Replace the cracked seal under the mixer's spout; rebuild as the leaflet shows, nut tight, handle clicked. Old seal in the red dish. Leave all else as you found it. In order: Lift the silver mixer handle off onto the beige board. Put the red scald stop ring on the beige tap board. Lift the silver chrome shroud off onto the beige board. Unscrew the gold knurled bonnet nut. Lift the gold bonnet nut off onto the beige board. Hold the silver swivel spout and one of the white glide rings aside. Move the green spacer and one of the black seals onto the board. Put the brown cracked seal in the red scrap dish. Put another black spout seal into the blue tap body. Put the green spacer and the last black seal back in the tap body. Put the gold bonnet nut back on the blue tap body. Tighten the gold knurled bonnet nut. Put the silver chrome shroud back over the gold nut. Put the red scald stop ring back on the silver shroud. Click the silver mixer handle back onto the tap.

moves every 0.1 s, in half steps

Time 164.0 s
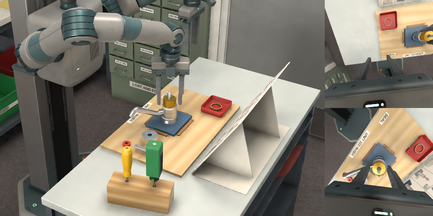C533 R511764660500600500600500502064e442670618 L531739720500600500450500413058e545688803

hold
R498496501500494500500
R498488501500480500500
R498476501500458500500
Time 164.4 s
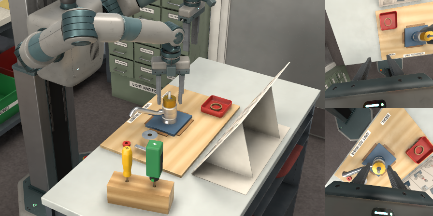C533 R511764660500600500600500505064e442670618 L531739720500600500450500413058e545688803

R496458501500424500500
R496444501500394500500
R496434501500374500500e493520480
R497432500500366500500e494520481
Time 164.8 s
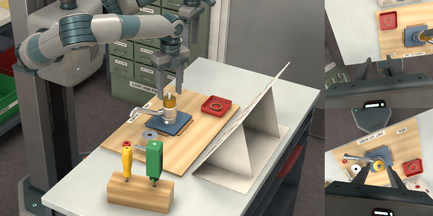C533 R511755660500600500580500560064e440673615 L531739720500600500450500413058e545688803

R496434495500362500500e497520481
R492442491500364500500e496526477
R488458479500372500500e491532471
R479474466500376500500e485538463
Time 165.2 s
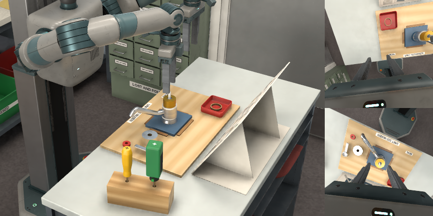C533 R510747658500600500519500598064e439676611 L531739720500600500450500413058e545688803

R471488454500374500500e478544456
R466496445500370500500e471550451
R464504442500364500500e467554449
R465510440500362500503
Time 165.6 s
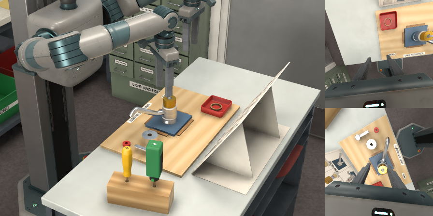C533 R505746650500600500449500586064e434683604 L531739720500600500450500413058e545688803

R467516442498360501500
R469524445497360500500
R470532449497360500500e472558461
R470536452500360500505
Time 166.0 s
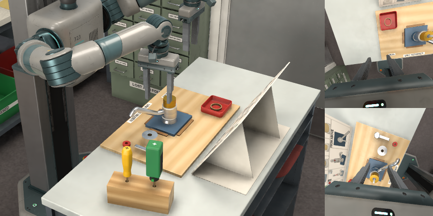C533 R501750641501600500404501526072e429693596 L531739720500600500450500413058e545688803

R473540455498360501500
R475542458498360501500
R477544464498360501500e481556474
R481550469498366501500e479554476
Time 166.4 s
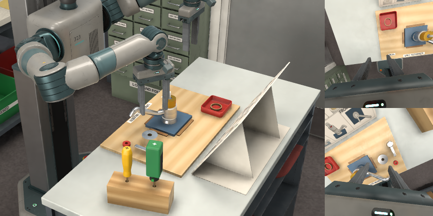C533 R497757634500600500413500451072e425702591 L531739720500600500450500413058e545688803

R481570471500384500500e481560477
R485584476500410500503e482562479
R489580483500436500500
R494560492499460498500
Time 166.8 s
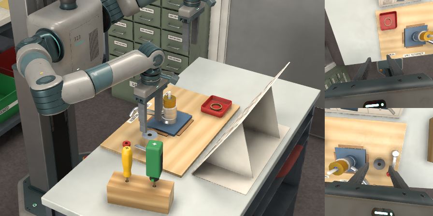C533 R495770630500600501446501416075e422711588 L531739720500600500450500413058e545688803

R497534500499478498500
hold
hold
hold
hold
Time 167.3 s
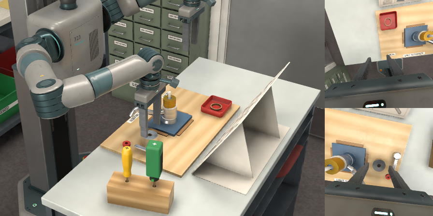C533 R495773630501600500452500412075e421714587 L531739720500600500450500413058e545688803

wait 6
R498508501
R497520503498500501500
R496536501
R496548501
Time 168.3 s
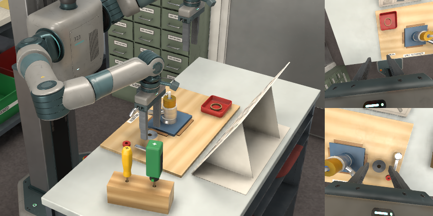C533 R495776630500600500452500412075e422715587 L531739720500600500450500413058e545688803

R496548501
R497542503
R498524501
hold
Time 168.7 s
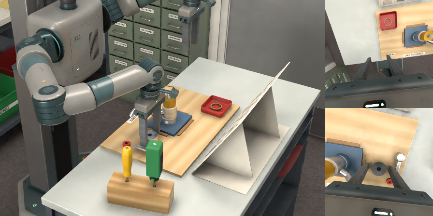C533 R494783630500600500452500412075e422719587 L531739720500600500450500413058e545688803

hold
R498500501500500500460
R498500501500500500460
R498498501500500500460
